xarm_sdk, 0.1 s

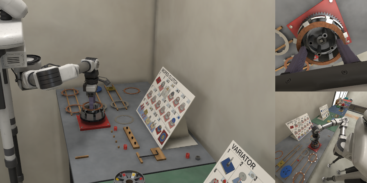R 547 -50 109, 0 -1 -100, -30 -95 1, 68. Base. Camera 270 -1681 903, 28 87 -40, 95 -30 3
arm.set_servo_cartesian([546.7, -50.1, 108.8, 179.7, 0.0, -17.4])
arm.set_gripper_position(525)
base.move(0.0, 0.0, 0.0)

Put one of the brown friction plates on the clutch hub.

arm.set_servo_cartesian([546.8, -51.0, 105.8, 179.2, -0.2, -17.4])
arm.set_gripper_position(546)
